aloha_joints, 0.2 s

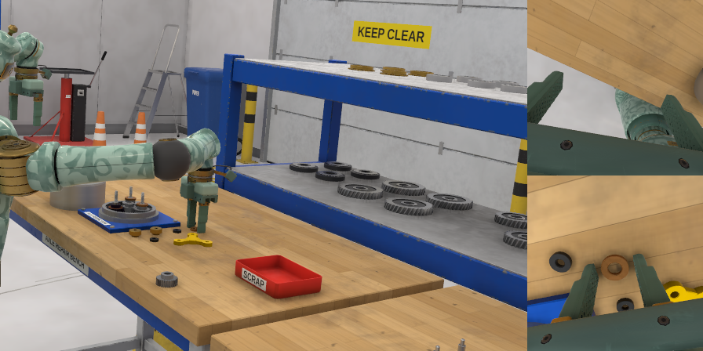R joints 119 49 -103 86 -115 105 16, 594 -315 12, 0 0 -100, -24 -97 0, 41. L joints 148 56 -107 94 164 -135 88, 510 338 198, 0 1 -100, 0 -100 -1, 110. Torso joints 176. Base. Camera -782 -1636 537, 76 62 -19, 64 -76 9
[2.579, 0.971, -1.870, 1.635, 2.861, -2.352, 1.537, 1.00, 2.070, 0.860, -1.795, 1.504, -2.008, 1.837, 0.286, 0.37, 0.176, 0.000, 0.000, 0.000]

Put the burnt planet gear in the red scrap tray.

[2.580, 0.972, -1.870, 1.637, 2.862, -2.352, 1.538, 1.00, 2.107, 0.856, -1.794, 1.510, -2.004, 1.878, 0.275, 0.37, 0.176, 0.000, 0.000, 0.000]
